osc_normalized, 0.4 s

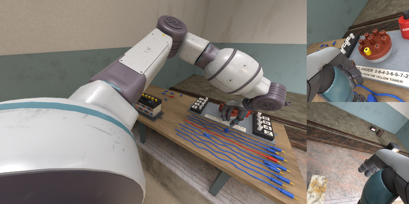R 806 -215 358, 0 0 -100, 100 -1 0, 119, tips 21 -14 152, 30 130 154, 6 130 155. L 769 369 87, -1 0 -100, -25 -97 0, 24, tips 21 -36 153, 33 -80 155, 9 -80 154. Base. Head 70 31. Camera 193 84 497, 29 80 -52, 94 -34 0

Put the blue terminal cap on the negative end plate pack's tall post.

[0.000, 0.000, 0.000, 0.000, 0.000, 0.000, -1.00, 0.000, 0.000, 0.000, 0.000, 0.000, 0.000, 0.000, 0.000, 0.000, 0.019, -0.017, -0.092, -0.002, 0.012, -0.015, 0.59, 0.000, 0.000, 0.000, 0.000, 0.000, 0.000, 0.000, 0.000, 0.000, 0.000, 0.000, 0.000, 0.000, 0.000]
